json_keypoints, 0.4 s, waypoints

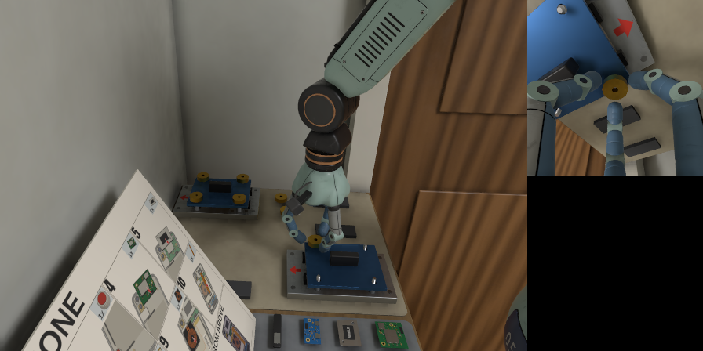R 377 -168 57, -1 0 -100, 49 -87 0, 34, tips 0 -25 147, 22 12 146, -22 13 147. Base. Camera 448 419 519, 4 -86 -50, -100 -5 2
{"arm": {"points": [377.8, -167.9, 176.8, 363.7, -144.5, 56.9, 390.2, -191.3, 56.7], "thumb": [0.0, -24.6, 146.8], "index": [21.6, 12.2, 146.3], "middle": [-22.0, 12.6, 146.7]}, "base": [0.0, 0.0, 0.000]}

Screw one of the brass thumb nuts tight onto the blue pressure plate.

{"arm": {"points": [377.5, -168.0, 176.1, 350.0, -164.7, 56.3, 403.4, -171.4, 56.0], "thumb": [0.0, -24.5, 146.9], "index": [20.6, 11.7, 146.5], "middle": [-22.8, 12.2, 147.1]}}
